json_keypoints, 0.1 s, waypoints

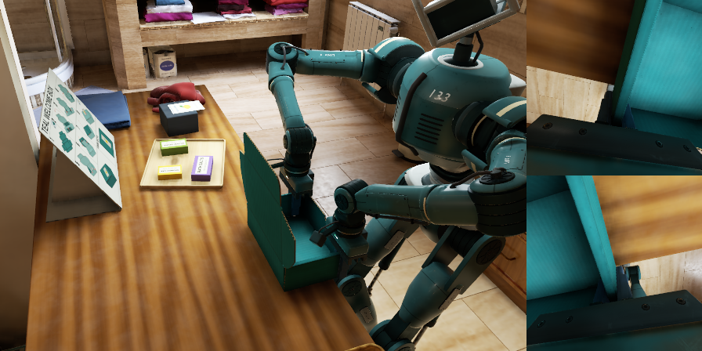R 399 -66 24, 0 0 -100, 1 -100 0, 9. L 385 174 19, 1 0 -100, 1 -100 0, 9. Base. Camera 831 822 778, -30 -78 -55, -94 34 3
{"right": {"points": [399.0, -66.4, 143.9, 398.5, -51.6, 23.9, 398.6, -80.6, 23.8]}, "left": {"points": [383.9, 174.3, 139.1, 384.9, 159.6, 19.1, 384.7, 188.5, 19.0]}, "base": [0.0, 0.0, 0.000]}

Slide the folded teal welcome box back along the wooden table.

{"right": {"points": [400.0, -65.1, 142.2, 399.8, -53.1, 22.2, 399.9, -77.3, 22.2]}, "left": {"points": [384.4, 175.3, 135.1, 384.5, 165.1, 15.0, 384.5, 185.9, 15.1]}, "base": [-0.3, -0.7, 0.000]}
